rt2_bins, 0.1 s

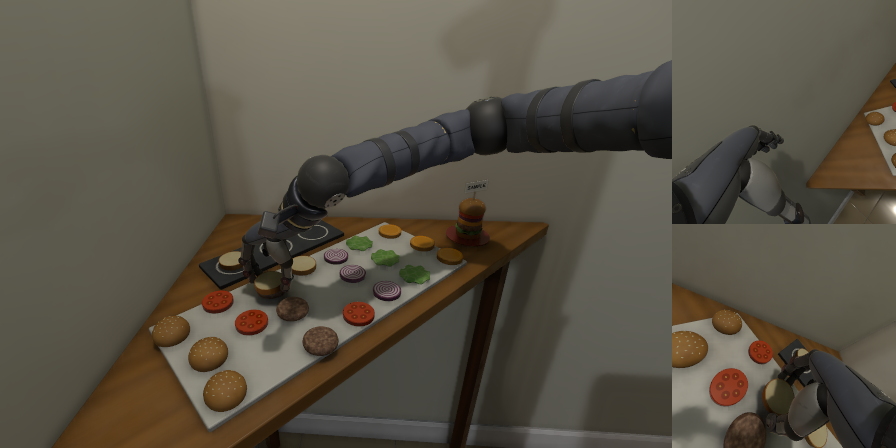R 620 -174 50, 1 0 -100, 99 -10 1, 47, tips 15 15 125, 24 77 126, 6 76 125, -10 41 63, -21 39 57. L 586 229 325, 0 0 -100, -100 0 0, 96, tips 15 12 123, 21 -106 124, 4 -106 125, -13 -107 122, -28 -104 102. Camera 292 272 443, 36 -80 -47, -91 -40 -1

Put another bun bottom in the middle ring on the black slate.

0 136 112 128 128 128 128 170 128 128 128 128 128 128 128 128 128 128 128 128 128 128 128 128 128 128 128 128 128 0 128 128 128 128 128 128 128 128 128 128 128 128 128 128 128
